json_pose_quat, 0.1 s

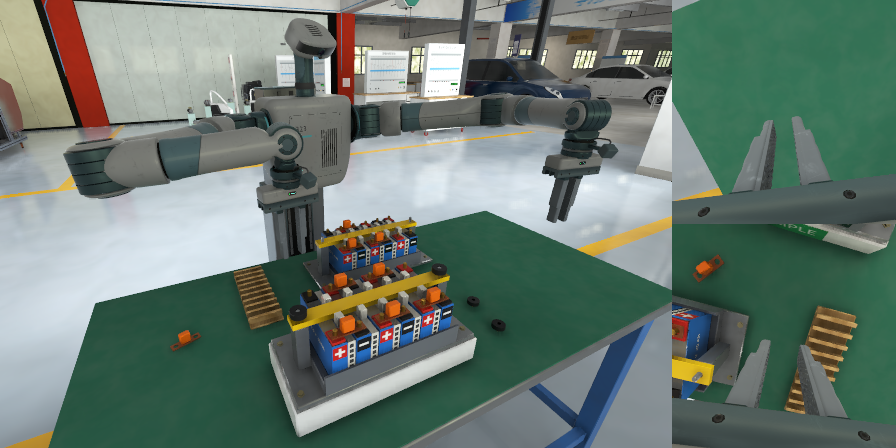R 447 -238 152, -1 1 -100, 2 -100 -1, 34. L 699 422 179, 0 0 -100, -27 -96 0, 21. Base. Camera 1094 -490 538, -79 45 -42, 51 86 -2
{"right": {"position": [0.447, -0.238, 0.152], "rotation": [0.004, -1.000, -0.010, 0.002], "gripper": 0.034}, "left": {"position": [0.699, 0.422, 0.179], "rotation": [0.000, -0.990, 0.139, 0.000], "gripper": 0.021}, "base": [0.000, 0.000, 0.000]}

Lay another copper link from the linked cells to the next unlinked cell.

{"right": {"position": [0.446, -0.308, 0.148], "rotation": [0.001, -0.986, 0.168, -0.001]}, "left": {"position": [0.699, 0.422, 0.178], "gripper": 0.022}}
